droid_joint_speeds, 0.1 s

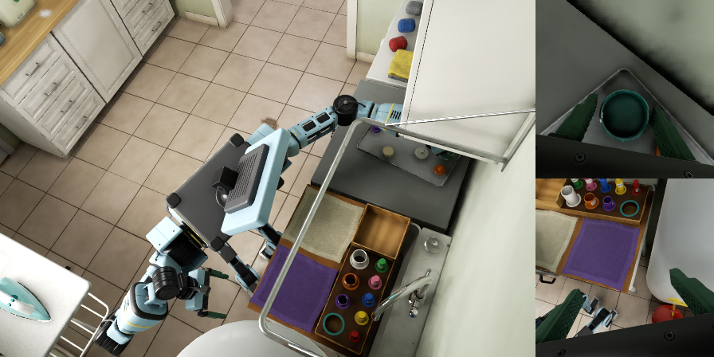R joints 147 75 -60 132 -58 91 -155, 340 -252 317, 42 40 -82, 69 -73 0, 110. L joints 114 81 -88 63 73 -56 33, 518 785 43, 40 41 -82, 71 -71 0, 67. Torso joints 361. Base. Camera 800 -235 1596, -43 25 -87, 71 68 -16

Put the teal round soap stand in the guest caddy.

[0.00, 0.00, 0.00, 0.00, 0.00, 0.00, 0.00, 0.00, 0.00, 0.00, 0.00, 0.00, 0.01, 0.01, 0.01, 0.43, 0.000, 0.000, 0.000, 0.00]
